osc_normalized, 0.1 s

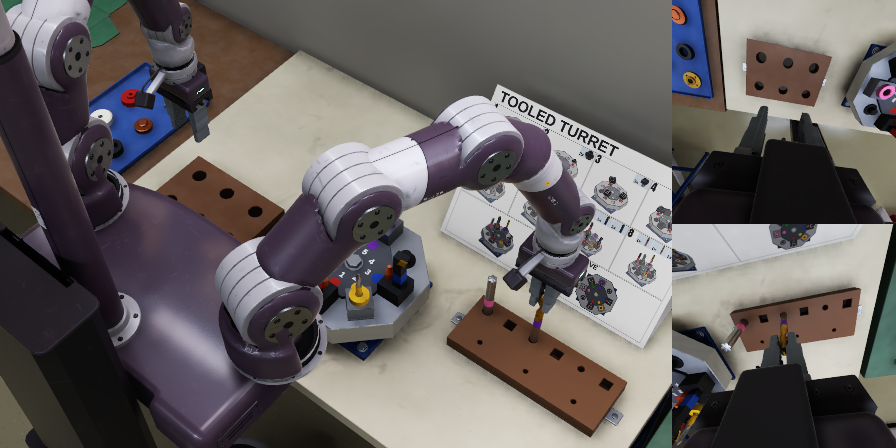R 473 -362 145, -1 0 -100, 0 -100 0, 12. L 332 272 258, 0 0 -100, 1 -100 0, 45. Base. Camera -343 -682 1362, 46 43 -77, 64 -76 -4

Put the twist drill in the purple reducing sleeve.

[-0.001, 0.011, 0.128, 0.000, 0.000, 0.000, 1.00, -0.002, 0.000, 0.001, 0.000, 0.000, 0.000, 0.05, 0.000, 0.000, 0.000]
